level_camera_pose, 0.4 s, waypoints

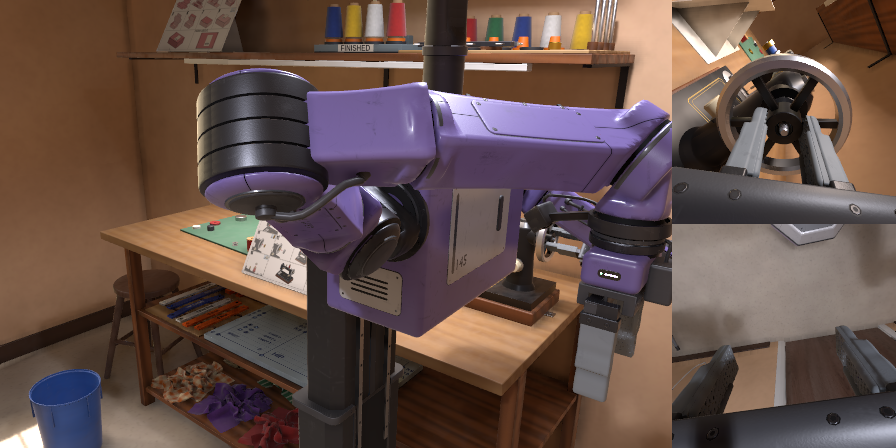R 271 291 496, 0 100 0, 63 0 77, 94. L 551 440 1337, -77 0 63, 44 -71 55, 33. Base. Camera 1445, 0 29 96, 100 -1 0
R568573374500600500563500577094 L638610584423500563544429555033 B500500500

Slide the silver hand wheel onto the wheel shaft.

L635609586423499563545429554000
